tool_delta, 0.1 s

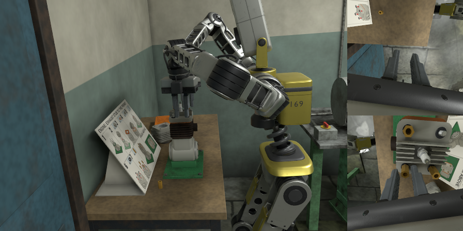R 32 352 1274, 0 100 0, -98 0 -19, 23. L 3 304 993, 0 100 0, 96 0 -28, 22. Base. Camera 616, -2 30 95, 100 8 0

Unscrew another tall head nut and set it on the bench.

R500500500500500507500 B500500500
